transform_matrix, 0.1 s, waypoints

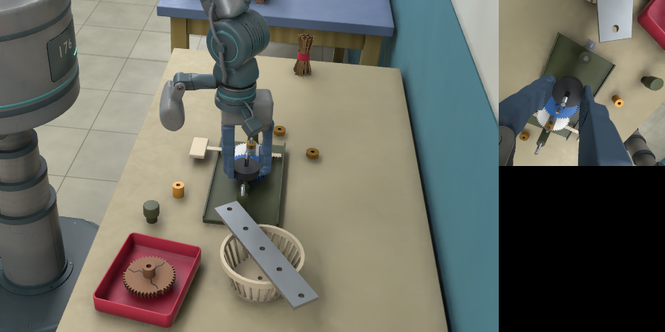R 553 -262 74, 1 -1 -100, -98 -22 -1, 44. Camera 656 -1173 771, -7 80 -60, 99 12 5
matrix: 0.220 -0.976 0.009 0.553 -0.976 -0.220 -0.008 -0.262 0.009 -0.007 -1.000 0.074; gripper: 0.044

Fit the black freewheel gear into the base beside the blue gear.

matrix: 0.219 -0.976 0.007 0.553 -0.976 -0.219 0.004 -0.262 -0.003 -0.008 -1.000 0.058; gripper: 0.034
